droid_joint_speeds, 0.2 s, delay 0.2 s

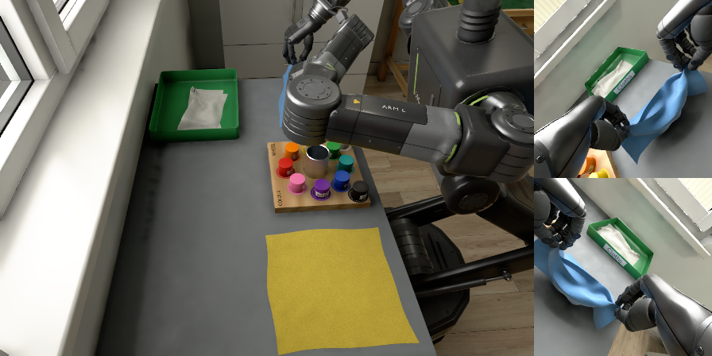R joints 60 109 -51 140 77 -47 33, 366 -350 88, 0 0 -100, 98 20 0, 0, tips 17 40 123, 23 54 126, 4 55 126, -13 48 122, -28 49 109. L joints 105 -10 -89 108 58 -98 103, 364 -169 88, -1 0 -100, -98 22 1, 0, tips 17 -48 121, 22 -61 126, 4 -56 125, -12 -53 122, -27 -55 109. Torso joints 152. Base. Camera 476 671 687, -1 -67 -74, -100 1 0

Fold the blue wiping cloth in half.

[0.00, 0.01, 0.00, 0.00, 0.01, 0.00, 0.00, 1.00, 0.000, 0.000, 0.000, 0.000, 0.000, 0.000, 0.000, 0.000, 0.000, 0.000, 0.000, 0.000, 0.000, 0.000, 0.000, 0.00, 0.00, 0.00, 0.00, 0.00, 0.00, 0.00, 1.00, 0.000, 0.000, 0.000, 0.000, 0.000, 0.000, 0.000, 0.000, 0.000, 0.000, 0.000, 0.000, 0.000, 0.000, 0.000, 0.000, 0.000, 0.000, 0.00]
